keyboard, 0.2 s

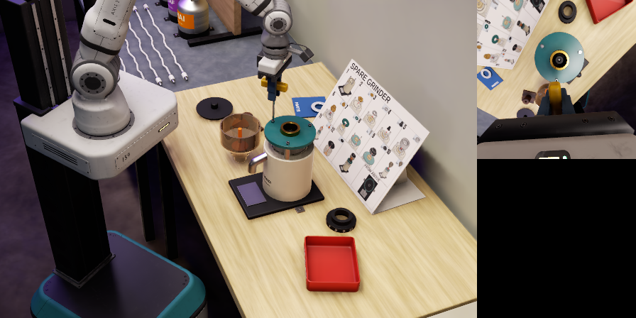R 94 1038 1495, 0 100 0, -44 0 -90, 16. Base. Camera 1343, 0 64 76, 100 0 0

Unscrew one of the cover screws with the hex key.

> r1 e23 x16
